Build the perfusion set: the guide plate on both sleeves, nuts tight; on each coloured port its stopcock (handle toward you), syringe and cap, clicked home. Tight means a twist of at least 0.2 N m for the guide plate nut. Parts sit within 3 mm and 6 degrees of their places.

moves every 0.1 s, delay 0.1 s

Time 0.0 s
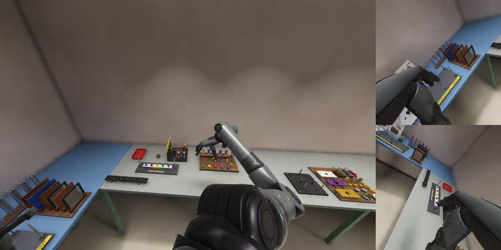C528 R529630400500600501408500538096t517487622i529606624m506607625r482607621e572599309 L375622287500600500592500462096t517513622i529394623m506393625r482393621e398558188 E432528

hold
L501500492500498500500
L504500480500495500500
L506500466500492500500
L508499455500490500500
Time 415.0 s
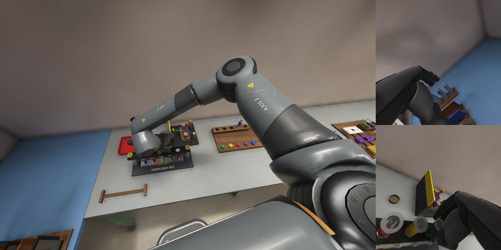C548 R472636339508600504535493593029t516523623i525568624m506569624r487542558e532541326 L335591256500600500600500506096t517513622i529394623m506393625r482393621e401503189 E483548

R504491501t501494501i501508500m500508500r500499505
R509483504m500502500r500499505
R522482511499502500500r500499505
R537486519499503500500
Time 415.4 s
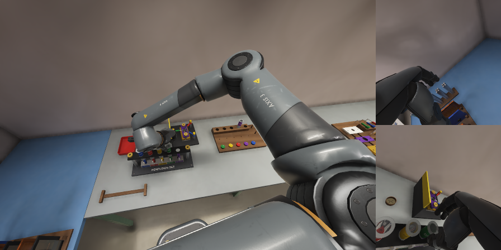C548 R477630341508600504536493593043t517517624i526576624m506577624r487541565e538536327 L335591256500600500600500506096t517513622i529394623m506393625r482393621e401503189 E483548

R548491525500503500500
R553494528500503500500
R555497529499504500500
R555499529499504500500
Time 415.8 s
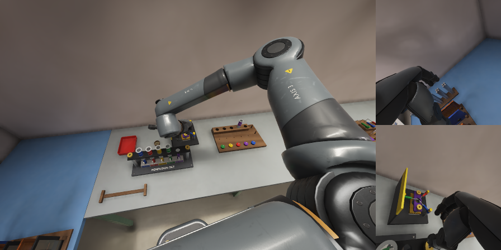C548 R499627353508600503541494591043t517517624i526576624m506577624r487541566e558530326 L334591256500600500600500506096t517513622i529394623m506393625r482393621e401503189 E483548

R555503528500504500500
R555505528500504500500
R555507529500504500500
R555508529500504500500
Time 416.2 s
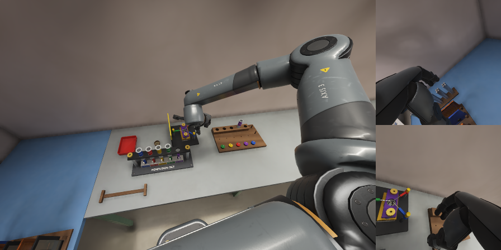C548 R523629366508600502546494589043t517517624i526576624m506577624r487541566e576529321 L335591256500600500600500506096t517513622i529394623m506393625r482393621e401503189 E483548

R554509529500504500500
R554509529500503500500
R554507529500503501500
R555506528500504501500e518502489
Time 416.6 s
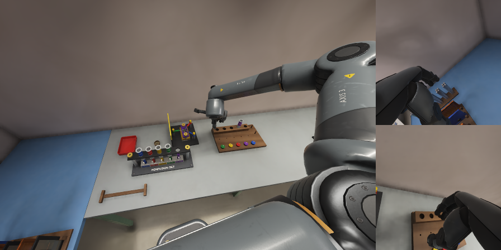C548 R546632379507600501550495586043t517517624i526576624m506577624r487541566e587531315 L335591256500600500600500506096t517513622i529394623m506393625r482393621e401503189 E483548

R555504529500504500500
R554503529501504500500
R554506529501504500500
R552508528500503500500
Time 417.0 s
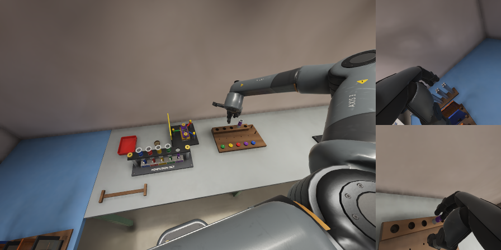C548 R570635392507600501555495583043t517517624i526576624m506577624r487541566e593533312 L335591256500600500600500506096t517513622i529394623m506393625r482393621e401503189 E483548

R545511524500503500500
R536513519
R524515513501501500500
R513514507501501500500
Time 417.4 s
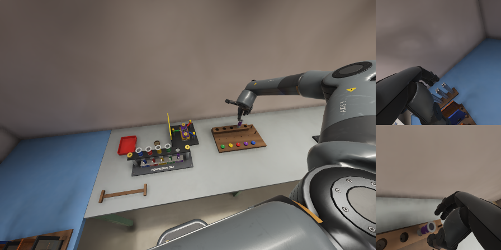C548 R586640400507600500558496581043t517517624i526576624m506577624r487541566e593539313 L334591256500600500600500506096t517513622i529394623m506393625r482393621e401503189 E483548

R505508503
hold
hold
hold
hold
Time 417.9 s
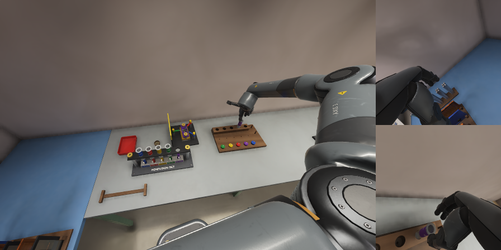C548 R587642401507600501558495581043t517517624i526576624m506577624r487541566e592541314 L335591256500600500600500506096t517513622i529394623m506393625r482393621e401503189 E483548

R501505499
R501509499
R501507499
R500503499
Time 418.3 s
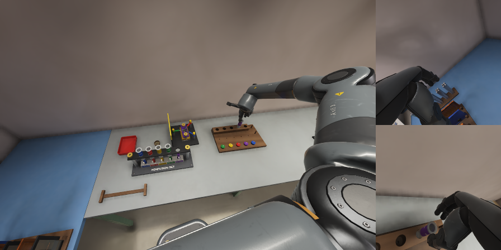C548 R588645401507600501558495581043t517517624i526576624m506577624r487541566e592542314 L335591256500600500600500506096t517513622i529394623m506393625r482393621e401503189 E483548

R500502499
R500503500
R500508500
R499513500
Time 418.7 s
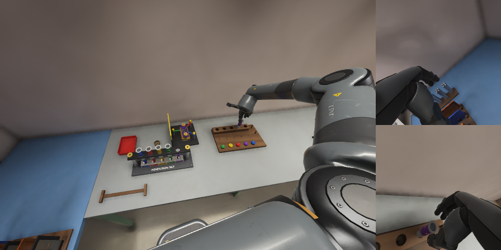C548 R588647401507600501558495581043t517517624i526576624m506577624r487541566e591543315 L335591256500600500600500506096t517513622i529394623m506393625r482393621e401503189 E483548

R500516500
R500514500
R500509500
hold
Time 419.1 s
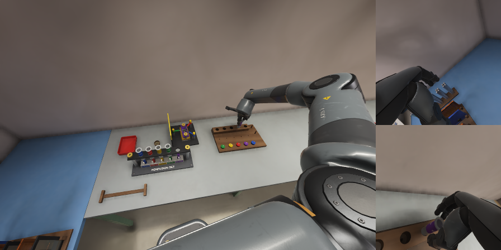C548 R588652401507600501559495581043t517517624i526576624m506577624r487541566e589547316 L335591256500600500600500506096t517513622i529394623m506393625r482393621e401503189 E483548

R500500499
hold
Rt500503500i500498500m500498500
Rt500505500i500496500m500495500
Ri500496500
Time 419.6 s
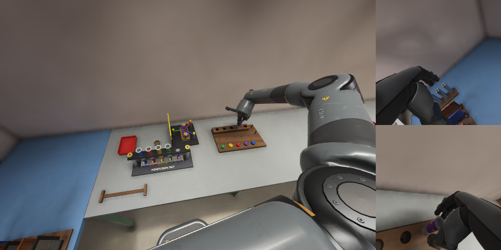C548 R588652401507600501558495581042t517517624i526576624m506576624r487541566e589547316 L335591256500600500600500506096t517513622i529394623m506393625r482393621e401503189 E483548

Rt500504500i500496500m500495500
Rt500504500i500496500m500495500
Rt500504500i500496500m500495500
Rt500504500i500496500m500495500
